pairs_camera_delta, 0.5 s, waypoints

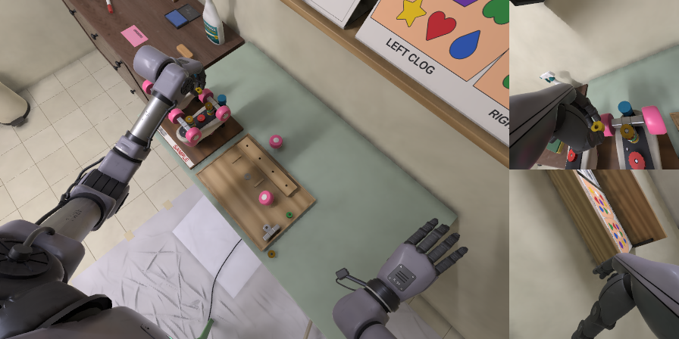R 369 165 547, 82 -18 55, 18 -82 -54, 96, tips 15 -12 123, 26 105 124, 5 106 125, -16 106 122, -40 102 103. L -182 -260 807, 1 36 93, -38 86 -33, 14, tips 15 -31 124, 22 -61 126, 5 -60 125, -12 -43 55, -28 -40 51. Base. Head 33 69. Camera 869, 0 -36 -93

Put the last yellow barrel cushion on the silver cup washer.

R: position x=+0 y=+0 z=+0 thumb thumb_x=+0 thumb_y=+0 thumb_z=+0 middle middle_x=+0 middle_y=+0 middle_z=+0 ring ring_x=+0 ring_y=+0 ring_z=+0 | L: position x=-68 y=-67 z=+38 rotation rx=+0.1 ry=-13.1 rz=-32.7 grip=-14 thumb thumb_x=+2 thumb_y=-9 thumb_z=-2 index index_x=-1 index_y=+7 index_z=-2 middle middle_x=+0 middle_y=+2 middle_z=-1 ring ring_x=+0 ring_y=+1 ring_z=+0 little little_x=+0 little_y=+0 little_z=+0 | base forward=+0 left=+0 turn_left=+0.0 | head pan=-0.2 tilt=+0.0
